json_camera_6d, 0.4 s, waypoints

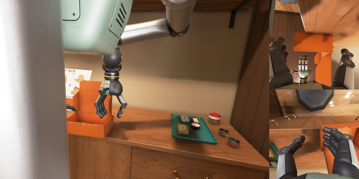R -100 102 591, -5 98 20, -98 -8 16, 51, tips 0 -36 145, 23 34 146, 0 33 147, -23 34 147. L -345 136 706, 78 63 -2, 18 -20 96, 126, tips 0 87 138, 23 -86 140, 0 -86 140, -23 -85 139. Base. Camera 354, 6 -98 -21
{"right": {"position": [-0.100, 0.102, 0.591], "rotation": [-0.172, 0.193, -0.966, -0.984, -0.083, 0.158], "gripper": 0.051, "thumb": [0.000, -0.036, 0.145], "index": [0.023, 0.034, 0.146], "middle": [0.000, 0.033, 0.147], "ring": [-0.023, 0.034, 0.147]}, "left": {"position": [-0.345, 0.136, 0.706], "rotation": [-0.599, 0.755, 0.269, 0.181, -0.200, 0.963], "gripper": 0.126, "thumb": [0.000, 0.087, 0.138], "index": [0.023, -0.086, 0.140], "middle": [0.000, -0.086, 0.140], "ring": [-0.023, -0.085, 0.139]}, "base": [0.000, 0.000, 0.000]}

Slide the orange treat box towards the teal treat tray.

{"right": {"position": [-0.053, 0.099, 0.609], "rotation": [-0.173, 0.103, -0.980, -0.982, -0.092, 0.164], "gripper": 0.066, "thumb": [0.000, -0.044, 0.145], "index": [0.023, 0.042, 0.146], "middle": [0.000, 0.042, 0.147], "ring": [-0.023, 0.042, 0.147]}, "left": {"position": [-0.344, 0.136, 0.707], "rotation": [-0.599, 0.754, 0.269, 0.181, -0.200, 0.963], "gripper": 0.126, "thumb": [0.000, 0.087, 0.138], "index": [0.023, -0.085, 0.140], "middle": [0.000, -0.085, 0.140], "ring": [-0.023, -0.085, 0.139]}, "base": [0.000, 0.000, 0.000]}
